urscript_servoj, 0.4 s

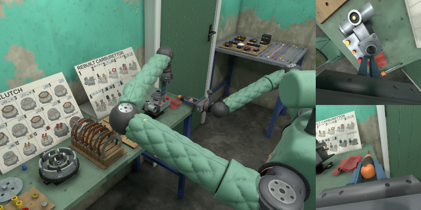R joints 101 73 -121 136 -17 -65 -74, 719 -342 856, 100 -1 -6, -1 -100 0, 32. L joints 100 9 -85 82 -81 98 -61, 780 -178 961, 0 0 -100, 70 -71 0, 8. Torso joints 452. Base. Camera 49 835 1626, 52 -68 -52, -79 -61 2
servoj([1.7710, 1.2673, -2.1076, 2.3713, -0.2885, -1.1346, -1.2874]) # right
rq_move(180) # right
servoj([1.7503, 0.1610, -1.4805, 1.4389, -1.4159, 1.7021, -1.0639]) # left
rq_move(237) # left
set_torso([0.452])
set_base([0.000, 0.000, 0.0000])

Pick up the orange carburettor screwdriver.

servoj([1.7708, 1.2676, -2.1077, 2.3708, -0.2895, -1.1333, -1.2865]) # right
rq_move(255) # right
servoj([1.7458, 0.1604, -1.4836, 1.4410, -1.4197, 1.6979, -1.0624]) # left
rq_move(255) # left
set_base([0.000, 0.000, -0.0002])
